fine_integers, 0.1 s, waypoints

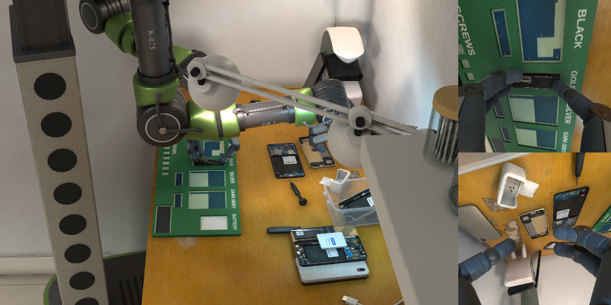R 497 -173 101, 1 54 -84, -97 22 13, 44, tips 0 -31 129, 12 29 131, -12 30 131. L 238 -30 28, -16 5 -99, 91 -39 -16, 48, tips 0 33 145, 12 -24 145, -12 -40 147. Base. Camera -116 -1398 1054, 23 78 -58, 96 -28 0
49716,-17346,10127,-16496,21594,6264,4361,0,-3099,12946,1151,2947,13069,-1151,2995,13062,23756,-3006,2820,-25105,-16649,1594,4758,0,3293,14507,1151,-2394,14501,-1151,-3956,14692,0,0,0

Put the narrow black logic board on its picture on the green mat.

49690,-17337,10140,-16492,21589,6271,4383,0,-3072,12922,1151,2998,13005,-1151,2991,12999,23741,-2996,2283,-25213,-16731,1476,3331,0,2454,14359,1152,-2399,14562,-1151,-2775,14541,24,2,1
